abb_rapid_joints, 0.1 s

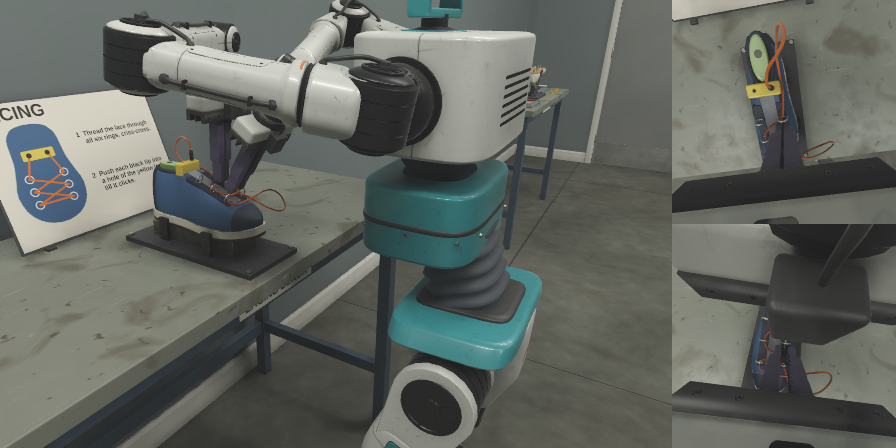R joints 109 0 -103 107 -108 83 -68, 437 64 994, 55 -1 -84, -2 -100 -1, 12. L joints 101 22 -92 93 96 -90 -110, 474 63 1007, 8 0 -100, -2 -100 0, 2. Torso joints 376. Base. Camera -227 812 1301, 46 -81 -37, -86 -50 1
T_ROB_R: MoveAbsJ [108.5,-0.4,-102.8,107.4,-107.8,83.0,-68.0], vmax, fine, tool0;
T_ROB_R: g_MoveTo 11.5;
T_ROB_L: MoveAbsJ [100.6,22.2,-92.0,93.3,95.8,-90.1,-110.4], vmax, fine, tool0;
T_ROB_L: g_MoveTo 1.9;
Set_torso [376.0];
Set_base [0.0,0.0,0.0];

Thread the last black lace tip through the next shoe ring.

T_ROB_R: MoveAbsJ [110.1,-1.1,-101.9,109.0,-107.4,84.9,-65.9], vmax, fine, tool0;
T_ROB_L: MoveAbsJ [101.0,23.3,-92.2,96.9,93.4,-88.4,-107.9], vmax, fine, tool0;
T_ROB_L: g_MoveTo 0.0;
